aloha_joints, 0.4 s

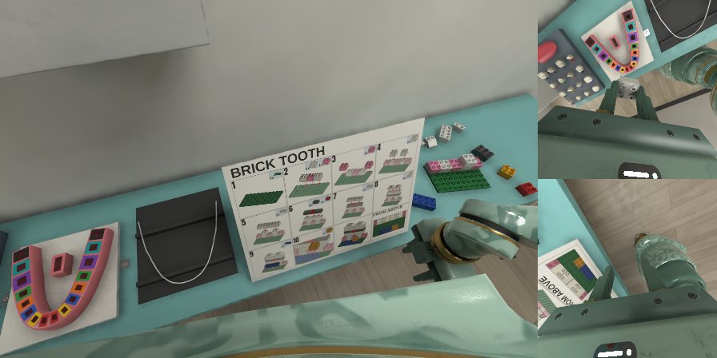R joints 58 86 -107 138 -155 69 -42, 202 -342 72, 1 0 -100, -100 3 -1, 48. L joints 106 104 -90 138 139 -123 44, 254 419 310, 0 0 -100, -54 -84 0, 30. Torso joints 398. Base. Head -9 57. Camera 116 -8 621, 53 -8 -84, -15 -99 0
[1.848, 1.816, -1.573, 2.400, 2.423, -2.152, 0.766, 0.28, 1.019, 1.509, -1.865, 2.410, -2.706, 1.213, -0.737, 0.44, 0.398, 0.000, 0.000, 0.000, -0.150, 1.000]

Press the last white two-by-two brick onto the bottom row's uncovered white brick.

[1.848, 1.817, -1.570, 2.405, 2.426, -2.154, 0.771, 0.00, 1.018, 1.512, -1.866, 2.410, -2.706, 1.208, -0.737, 0.44, 0.398, -0.010, -0.038, -0.027, -0.151, 0.999]
